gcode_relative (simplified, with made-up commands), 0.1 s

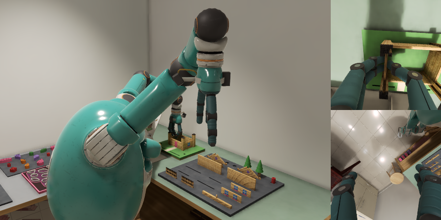R 307 -437 525, 0 0 -100, 0 100 0, 126, tips 0 -75 146, 12 74 147, -12 74 147. L 277 731 61, -2 4 -100, 64 -77 -5, 0, tips 0 9 145, 12 -8 146, -12 -9 146. Base. Camera 200 -1184 789, 1 96 -28, 100 -1 0

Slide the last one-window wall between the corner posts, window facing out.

T2 G91 G1 X-0.1 Y0.1 Z-0.6 A0.0 B0.0 C0.0 S0.0
T2 M100 (middle) 0.0 1.4 0.2
